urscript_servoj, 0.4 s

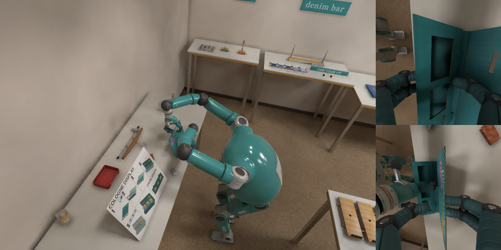R joints 132 49 -82 69 -59 107 -123, 529 -100 157, -26 2 -96, 96 -6 -26, 26, tips 0 -24 129, 12 19 129, -12 19 129. L joints 134 29 -92 100 -82 74 94, 432 -86 9, 14 0 -99, 99 -7 14, 48, tips 0 33 131, 12 -31 131, -12 -31 131. Torso joints 374. Base. Camera 247 1063 1307, 12 -73 -67, -98 -21 6
servoj([2.3091, 0.8513, -1.4291, 1.2110, -1.0354, 1.8709, -2.1438]) # right
rq_move(203) # right
set_thumb([0.000, -0.024, 0.129]) # right
set_index([0.012, 0.019, 0.129]) # right
set_middle([-0.012, 0.019, 0.129]) # right
servoj([2.3437, 0.5130, -1.6027, 1.7423, -1.4368, 1.2983, 1.6324]) # left
rq_move(159) # left
set_thumb([0.000, 0.033, 0.131]) # left
set_index([0.012, -0.031, 0.131]) # left
set_middle([-0.012, -0.031, 0.131]) # left
set_torso([0.374])
set_base([0.000, 0.000, 0.0000])

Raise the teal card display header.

servoj([2.3335, 0.8618, -1.4904, 1.2364, -0.9097, 1.8876, -2.1215]) # right
rq_move(193) # right
set_index([0.012, 0.023, 0.131]) # right
set_middle([-0.012, 0.024, 0.131]) # right
servoj([2.3342, 0.5106, -1.6065, 1.7247, -1.4343, 1.2980, 1.6185]) # left
rq_move(190) # left
set_thumb([0.000, 0.030, 0.132]) # left
set_index([0.012, -0.023, 0.128]) # left
set_middle([-0.012, -0.023, 0.128]) # left
set_base([0.000, 0.000, 0.0001])
